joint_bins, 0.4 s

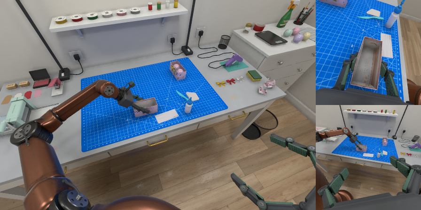R joints 64 65 14 131 -78 89 5, 443 -132 1113, 50 70 -50, 86 -43 26, 138. L joints 32 78 -14 95 -79 60 -34, 663 339 800, 45 -48 -75, -73 -68 0, 65. Torso joints 200. Camera 222 33 1488, 55 27 -79, 44 -90 0

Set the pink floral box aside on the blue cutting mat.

128 128 128 128 128 128 128 255 130 136 134 128 136 135 129 114 128
